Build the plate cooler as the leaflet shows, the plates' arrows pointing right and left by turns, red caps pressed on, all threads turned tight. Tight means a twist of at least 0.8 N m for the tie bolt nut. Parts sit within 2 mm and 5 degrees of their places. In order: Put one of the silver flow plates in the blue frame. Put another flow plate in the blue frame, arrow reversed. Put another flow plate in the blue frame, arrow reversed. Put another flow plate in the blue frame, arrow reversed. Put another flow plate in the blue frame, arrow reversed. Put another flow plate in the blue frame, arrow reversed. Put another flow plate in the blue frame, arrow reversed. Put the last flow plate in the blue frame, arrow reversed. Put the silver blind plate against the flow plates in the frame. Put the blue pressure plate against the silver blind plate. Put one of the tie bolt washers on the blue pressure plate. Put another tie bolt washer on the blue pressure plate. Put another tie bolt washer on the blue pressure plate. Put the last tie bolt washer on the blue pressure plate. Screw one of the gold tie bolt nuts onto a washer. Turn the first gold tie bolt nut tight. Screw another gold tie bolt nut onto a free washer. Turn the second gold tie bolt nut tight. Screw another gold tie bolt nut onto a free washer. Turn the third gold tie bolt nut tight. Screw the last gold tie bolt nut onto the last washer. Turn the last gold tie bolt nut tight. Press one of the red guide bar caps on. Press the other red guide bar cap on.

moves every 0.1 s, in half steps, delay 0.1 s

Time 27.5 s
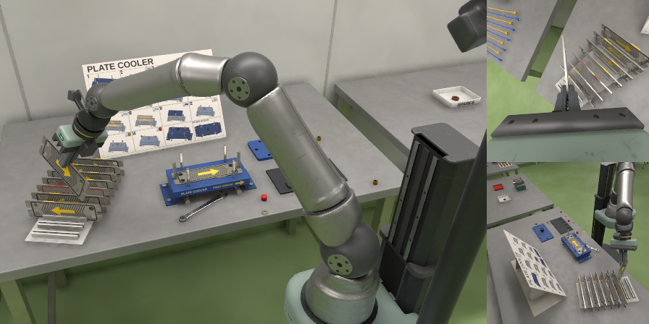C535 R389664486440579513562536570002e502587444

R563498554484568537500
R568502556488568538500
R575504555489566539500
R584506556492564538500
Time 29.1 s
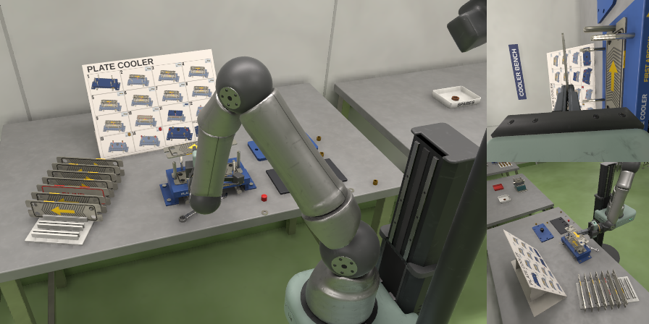C535 R472676522491502600502600498002e496589439

R502526501
R498510499
hold
hold
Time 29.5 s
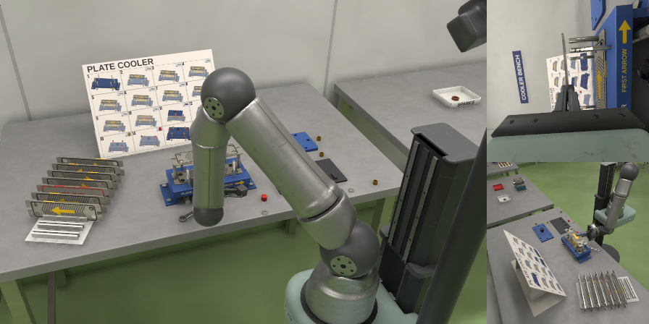C535 R474681522493500600500600500002e491594443

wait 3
R500502500
R500506500
R502510501
R502510501
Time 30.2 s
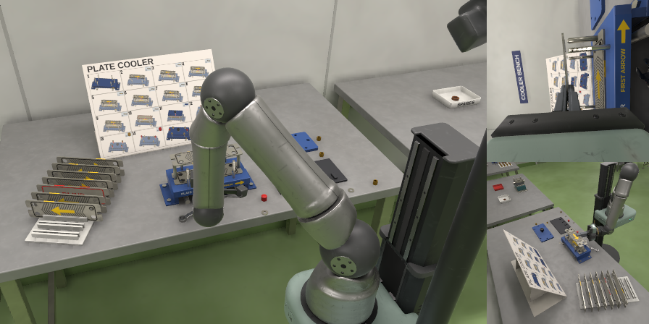C535 R473682522493500600500600500002e490595443

R500510500
R500510500
R500512500498500499500
R500512500494500498500
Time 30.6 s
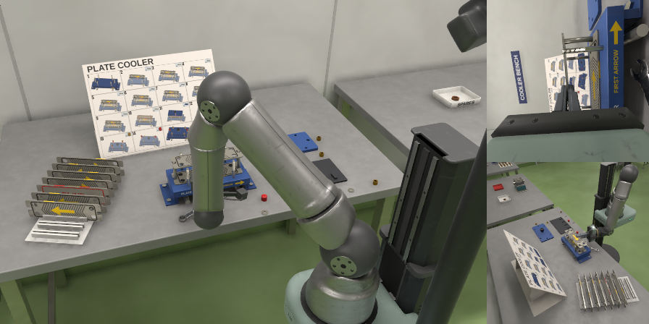C535 R474685522493500600500600500002e488597444

R500512500491500496500
R500512500491500496500
R500512500491500496500
R500512500489500496500
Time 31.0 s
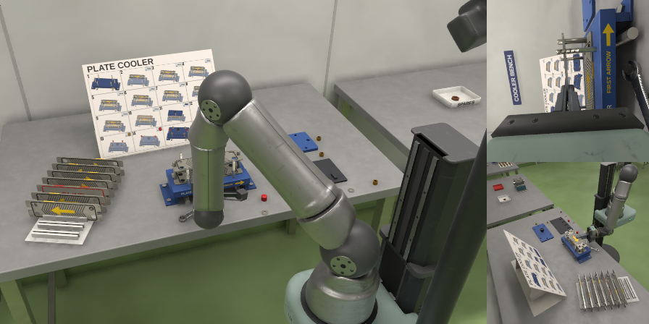C535 R474687522493506600502600494002e489596444

R500514500489500496500
R500514500488500498500
R500514500488500498500
R500512500489500496500
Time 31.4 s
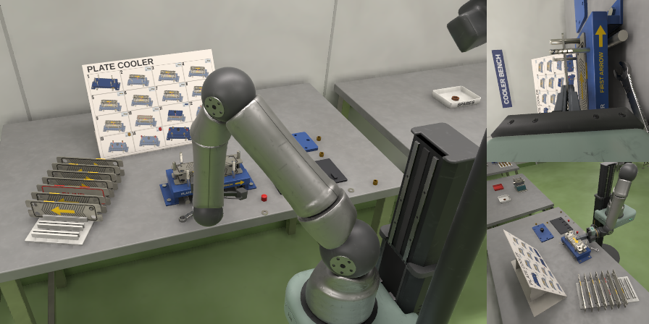C535 R474690522493515599505599486002e491595444

R498514499489500496500
R500512500489500496500
R500510500493500497500
hold
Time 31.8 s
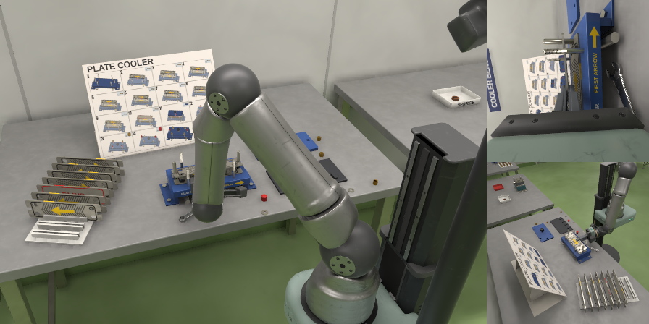C535 R473693522494523597508597477002e493593444

hold
hold
R500500500500500500510
R500500500500500500507
hold
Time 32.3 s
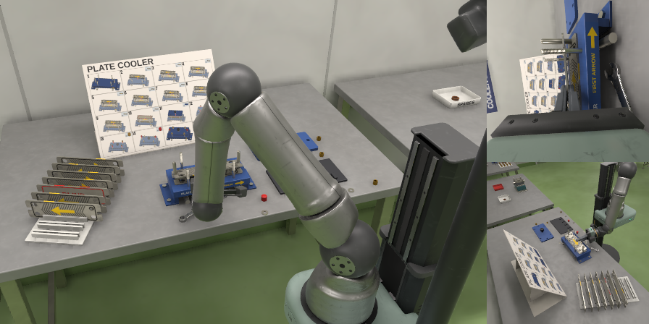C535 R473694522494525597508597476007e493593444

hold
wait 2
R502494477
R504486456
R503470454
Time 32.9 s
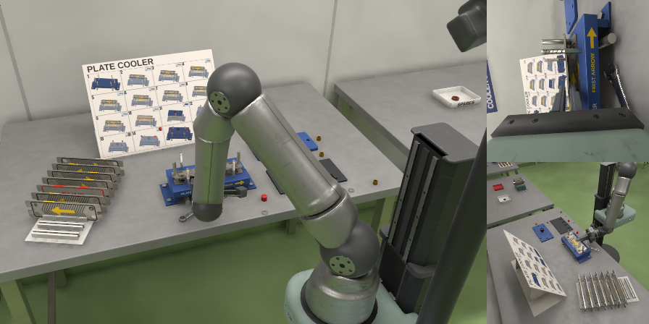C535 R474694520494525597509597476008e493592443

R500452466500500500500
R489428479495494496500
R473416487491486490500
R446436486484470481500
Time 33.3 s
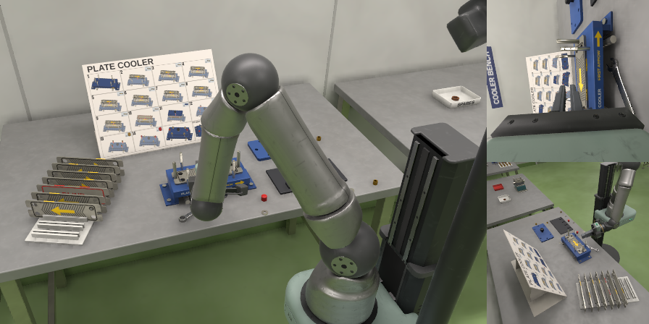C535 R473683512492526596510596474008e503583436

R415468480478454472500
R406486477478446468500
R405494474483442466500
R408498473488438463500
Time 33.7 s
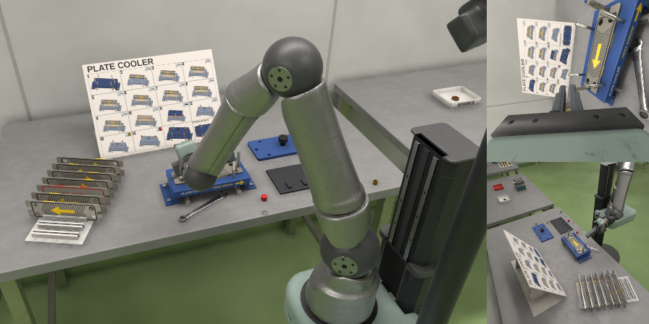C535 R457674508471543585537587468008e518575430

R408502473493436463500
R408504471497434464500
R408506471499432463500
R411508470504430463500
